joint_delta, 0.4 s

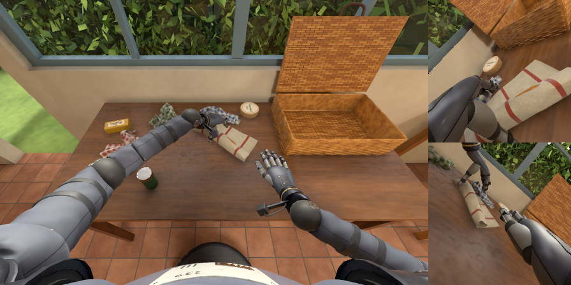R joints -9 53 -39 134 -22 -56 69, 403 -202 82, 38 3 -93, 92 8 38, 30, tips 55 104 74, 26 143 97, 4 153 102, -18 145 98, -40 123 85. L joints 51 15 -61 71 47 -44 3, 642 -20 80, 13 -12 -99, -71 68 -17, 96, tips 15 11 123, 21 -102 125, 4 -104 125, -13 -105 122, -28 -103 103. Torso joints 759. Base. Head 0 52. Camera 125 0 663, 62 0 -79, 0 -100 0

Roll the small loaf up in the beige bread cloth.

R500500500500500500500501t500500500i500500500m500500500r500499500 L492467491427518545453500t500500500i500498500m500500500r500500500l500500500 B500500500
